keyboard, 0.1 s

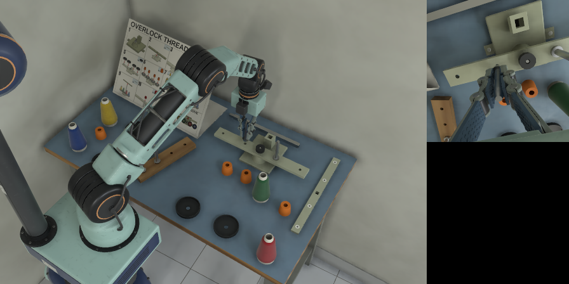R 101 1213 1097, 0 100 -1, 84 0 -55, 10. Base. Camera 2083, -1 75 66, 100 1 0

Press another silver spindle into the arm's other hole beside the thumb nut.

> x10
